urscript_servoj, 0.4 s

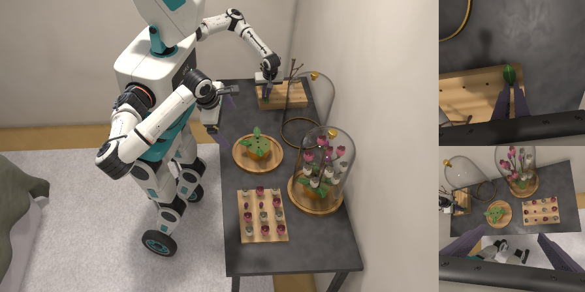R joints 125 63 -86 114 -58 89 -129, 385 -191 446, 21 37 -90, 18 -92 -34, 128. L joints 47 70 -66 109 65 -91 -26, 361 420 61, -11 22 -97, -90 -43 0, 9. Torso joints 389. Base. Camera 677 -1008 1336, -24 61 -75, 93 36 -1
servoj([2.1855, 1.1017, -1.4956, 1.9977, -1.0069, 1.5572, -2.2550]) # right
rq_move(0) # right
servoj([0.8282, 1.2268, -1.1567, 1.9043, 1.1400, -1.5955, -0.4572]) # left
rq_move(236) # left
set_torso([0.389])
set_base([0.000, 0.000, 0.0000])

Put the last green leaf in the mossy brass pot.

servoj([0.8817, 1.2548, -1.1114, 1.9530, 1.1991, -1.6807, -0.4598]) # left
rq_move(238) # left
set_base([0.000, 0.000, 0.0002])
